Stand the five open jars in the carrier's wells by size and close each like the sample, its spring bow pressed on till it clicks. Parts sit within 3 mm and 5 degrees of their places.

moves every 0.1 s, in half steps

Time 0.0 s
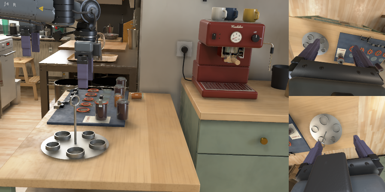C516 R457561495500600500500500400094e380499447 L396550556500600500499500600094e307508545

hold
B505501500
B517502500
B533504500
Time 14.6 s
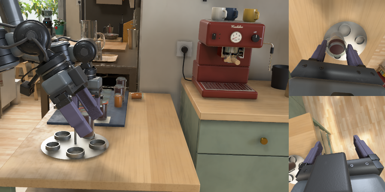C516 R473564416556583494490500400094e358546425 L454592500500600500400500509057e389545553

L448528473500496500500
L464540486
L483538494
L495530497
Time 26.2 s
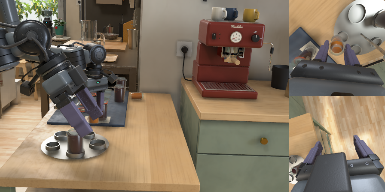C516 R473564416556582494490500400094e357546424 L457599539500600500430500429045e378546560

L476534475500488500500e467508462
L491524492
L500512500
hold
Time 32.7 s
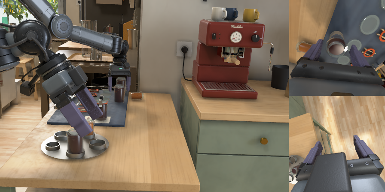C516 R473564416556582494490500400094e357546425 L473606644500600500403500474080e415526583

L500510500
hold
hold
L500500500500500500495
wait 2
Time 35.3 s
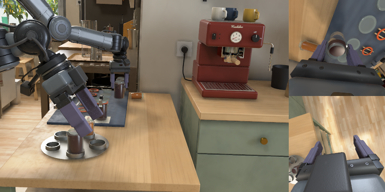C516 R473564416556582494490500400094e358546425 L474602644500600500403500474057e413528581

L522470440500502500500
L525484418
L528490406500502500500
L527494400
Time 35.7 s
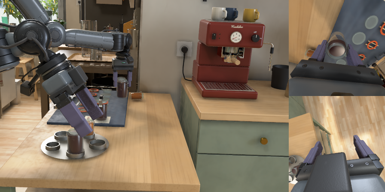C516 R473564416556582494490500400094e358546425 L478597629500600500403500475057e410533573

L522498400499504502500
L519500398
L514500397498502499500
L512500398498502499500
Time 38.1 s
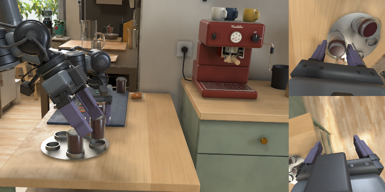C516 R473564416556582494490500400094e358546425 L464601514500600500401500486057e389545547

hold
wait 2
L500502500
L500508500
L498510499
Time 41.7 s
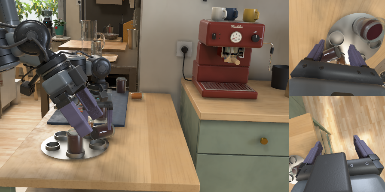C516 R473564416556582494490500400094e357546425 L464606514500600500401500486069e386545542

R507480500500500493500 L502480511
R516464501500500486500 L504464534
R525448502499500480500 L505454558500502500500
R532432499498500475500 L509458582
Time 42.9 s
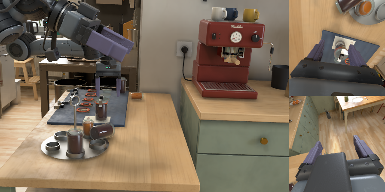C516 R492522416591541491490500400094e366541396 L467590567500600499400500490069e384544567

R512474500499500490500 L500488610502502501500
R506488499 L499486607
R501498498499500497500 L498486606500502500500
L495484607500504500500
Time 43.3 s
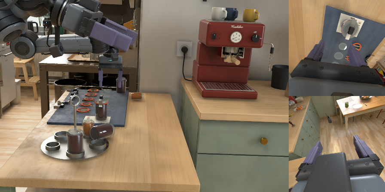C516 R493518416593536491490500400094e367541396 L467587591500600499400500492069e386543571

L495482607
L494482608503502499500
L493480605
R500500500 L489480605502502501500
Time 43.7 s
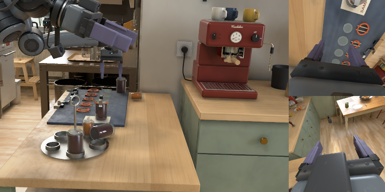C516 R493519416593536491490500400094e366541396 L466583615500600500400500494069e391540576

L491478606500502500500
L489476605500502500500
L487476604
L486476606503502499500
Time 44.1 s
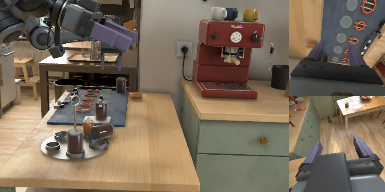C516 R493519416593536491490500400094e366541396 L463578639500600499400500495069e398535584

L484474604503504499500
L483472603
L483470603500502500500
L483470603500502500500
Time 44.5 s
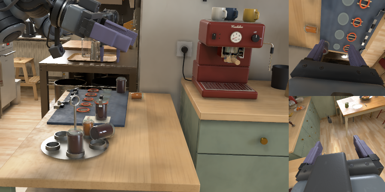C516 R493519416593536491490500400094e366541396 L460572662500600499400500498069e404525595

L481472602
L482478593503502499500
L484486580
L488498554500502500500
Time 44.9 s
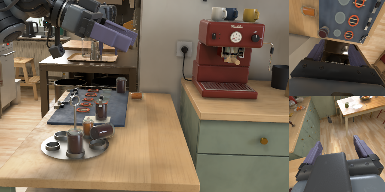C516 R493519416593536491490500400094e366541396 L456567682500600500400500499069e409511607

L493508529
L498508511
L499502502503500499500
hold
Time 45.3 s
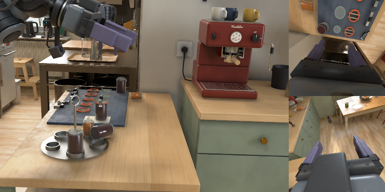C516 R493519416593536491490500400094e366541396 L455568686500600500400500500069e410507609

hold
B501500500
B510500500
B525500500
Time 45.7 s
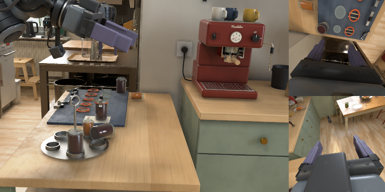C516 R494519416593536491490500400094e368541396 L456569686500600500400500500069e412507609

B537501500
L509498501 B541501500
B535501500
B520500500
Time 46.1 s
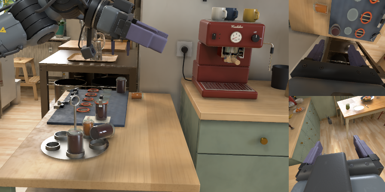C516 R512518416593536491490500400094e384541396 L474568687500600500400500500069e428507610

hold
hold
hold
hold
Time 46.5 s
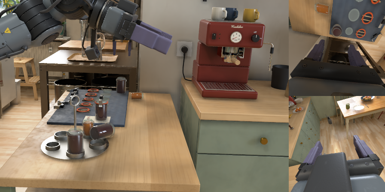C516 R512519416593536491490500400094e386541396 L474569687500600500400500500069e429507610

hold
hold
R500502500 L500502500
R500510500e500510500 L500510500e500510500
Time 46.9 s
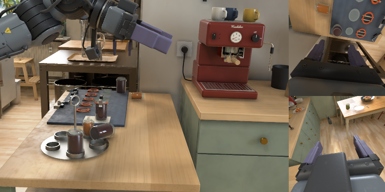C516 R512519416593536491490500400094e386541396 L474569687500600500400500500069e429507610

R500524500e500524500 L500522500e500524500
R500538500e500536500 L498538499e500536500
R500546500e496540499 L500548500e500540500
R500550500e494540501 L500550500e500540500
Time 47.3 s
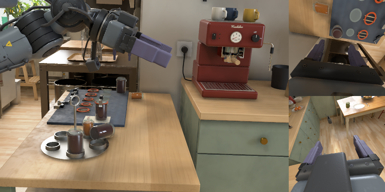C516 R513527416593536491490500400094e385548396 L474577687500600500400500500069e429514610

R500544500e497540501 L500544500e500538500
R500536500e500540500 L502538501e500538500
R500536500e500540500 L502538501e500538500
R500540500e500540500 L500538500e500540500
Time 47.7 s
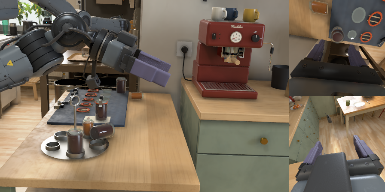C516 R513536416593536491490500400094e385557396 L474586687500600500400500500069e430522610

R500540500e500540500 L498538499e500540500
R500536500e501540498 L500538500e500540500
R500530500e506540499 L500532500e500540500
R500520500e507532500 L499518502e497534501
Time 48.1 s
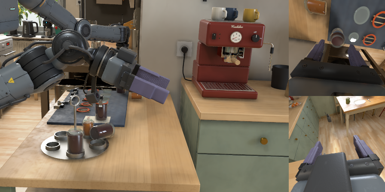C516 R512544416593536491490500400094e385566396 L474594687500600500400500500069e430531610

R500506500
L500500500
hold
hold
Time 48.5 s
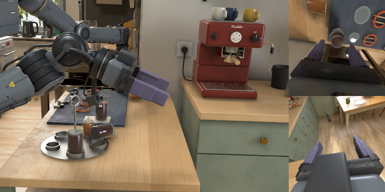C516 R513545416593536491490500400094e386568396 L474595687500600500400500500069e429534610

hold
L500500500500500500511
hold
hold
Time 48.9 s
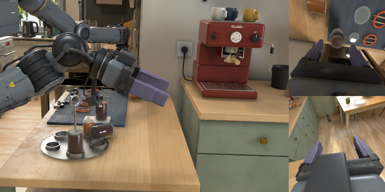C516 R512545416593536491490500400094e386568396 L474595687500600500400500500080e429534610

hold
hold
hold
L500510500
L499522497
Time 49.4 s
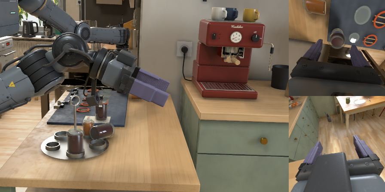C516 R512545416593536491490500400094e386568396 L474596687500600500400500500080e429534610

L499534494
L499544494
L499540497
L500526500
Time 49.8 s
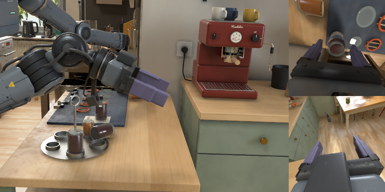C516 R512545416593536491490500400094e386568396 L474605686500600500400500500080e430533609

L500510500
hold
L500502500
L500502500500500500495
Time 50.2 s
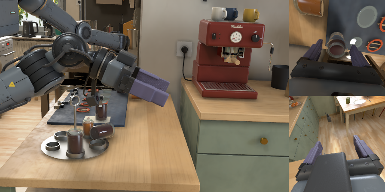C516 R512545416593536491490500400094e386568396 L474605686500600500400500500080e430533609

hold
hold
hold
hold
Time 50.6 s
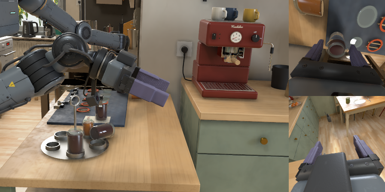C516 R512545416593536491490500400094e386568396 L474605686500600500400500500075e430533609

L500500500500500500495
hold
L500500500500500500495
hold
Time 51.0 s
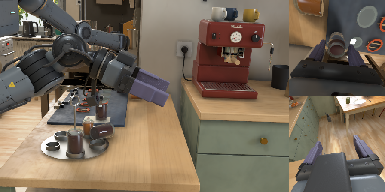C516 R512545416593536491490500400094e386568396 L474605686500600500400500500065e430533609

L500500500500500500495
hold
L500500500500500500495
hold
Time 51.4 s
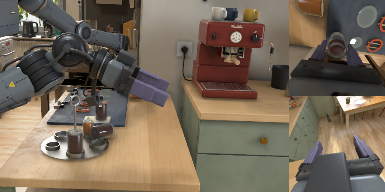C516 R512545416593536491490500400094e386568396 L474605686500600500400500500058e430533609

L500500500500500500495
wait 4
L500492500
L500482500
L499478494
L498476484
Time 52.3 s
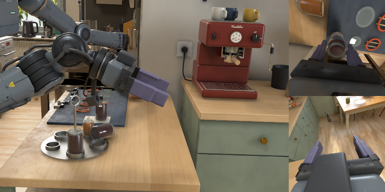C516 R512545416593536491490500400094e386568396 L474602685500600500400500500057e429535608

L495474471
L494474462
L494494465
L495514475
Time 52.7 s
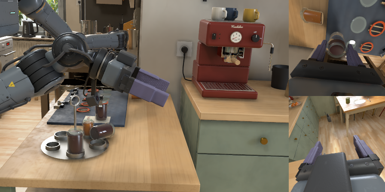C516 R512545416593536491490500400094e386568396 L472599678500600500400500500057e425544602

L497522486
L501520496
L500512500
hold
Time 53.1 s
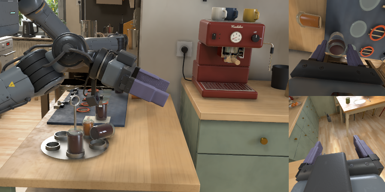C516 R512545416593536491490500400094e386568396 L472603676500600500400500500057e425546601

hold
hold
R500496500 L502496501
R500486500e500486500 L502486501e502486501
R502474501e500470500 L502470501e502470501
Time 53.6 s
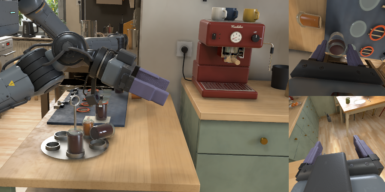C516 R512544416593536491490500400094e386567396 L472602676500600500400500500057e425545601

R502460501e500460500 L502458501e500460500
R500452500e504458501 L500450500e499458502
R500448500e504458501 L500448500e499458502
R500454500e502458501 L500452500e499458502
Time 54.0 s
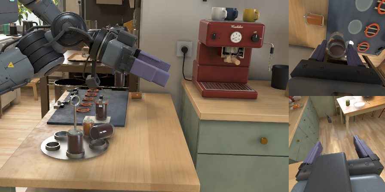C516 R512535416593536491490500400094e387558396 L472593676500600500400500500057e425536601

R500458500e500458500 L499454502e500458500
R500460500e500460500 L499458502e500458500
R500460500e500460500 L502460501e500460500
R500460500e500460500 L502458501e500460500
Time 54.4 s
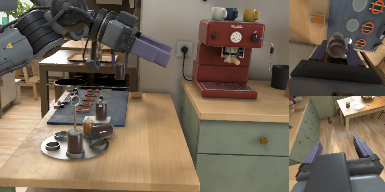C516 R512524416593536491490500400094e387548396 L472582676500600500400500500057e425527601

R500462500e500460500 L500458500e500460500
R500462500e500460500 L500460500e500460500
R500462500e500460500 L500462500e500460500
R500468500e496460499 L500466500e501460498
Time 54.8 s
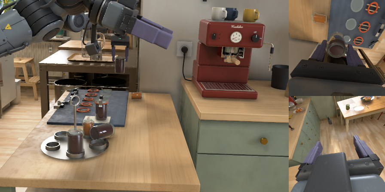C516 R512515416593536491490500400094e387540396 L472573676500600500400500500057e425518601

R500480500e493468500 L502478501e501468498
Le501486498
hold
R501500503
